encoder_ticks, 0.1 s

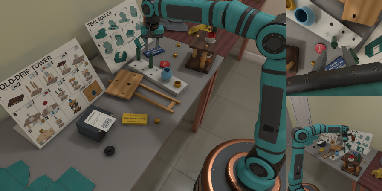R joints 7 12 90 0 78 43, 775 -87 151, 0 0 -100, 76 65 0, 42. Camera 210 736 821, 42 -55 -72, -80 -60 0
2127,2189,3071,2049,2932,2534,42

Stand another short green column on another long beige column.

2128,2190,3075,2049,2927,2533,42
